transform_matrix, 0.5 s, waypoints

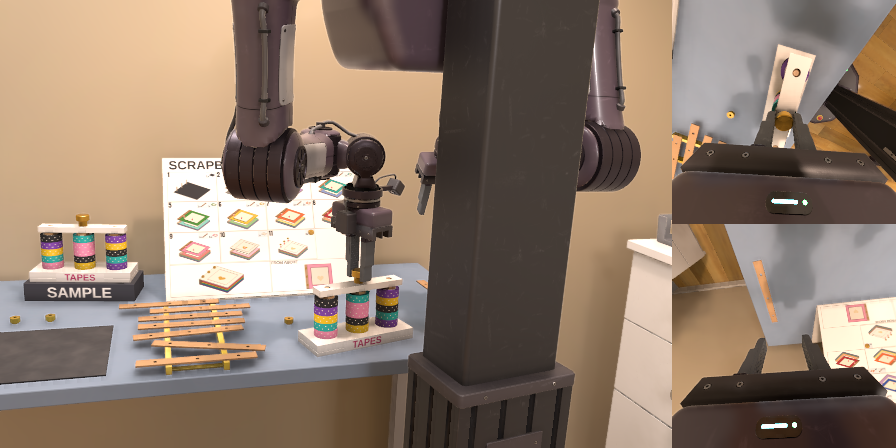R 415 -255 208, 42 -7 -91, 17 99 0, 51. L 294 -25 128, 1 -1 -100, -97 -25 0, 25. Base. Camera -691 471 472, 89 -40 -23, -41 -91 4
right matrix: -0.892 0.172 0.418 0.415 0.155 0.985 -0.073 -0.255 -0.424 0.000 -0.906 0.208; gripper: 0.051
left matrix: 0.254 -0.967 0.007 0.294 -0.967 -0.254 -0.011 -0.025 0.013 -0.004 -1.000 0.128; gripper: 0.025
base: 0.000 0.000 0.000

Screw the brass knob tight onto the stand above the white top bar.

right matrix: -0.893 0.172 0.417 0.416 0.155 0.985 -0.073 -0.255 -0.423 -0.001 -0.906 0.208
left matrix: -0.302 -0.953 0.006 0.295 -0.953 0.302 0.000 -0.025 -0.001 -0.006 -1.000 0.127; gripper: 0.040
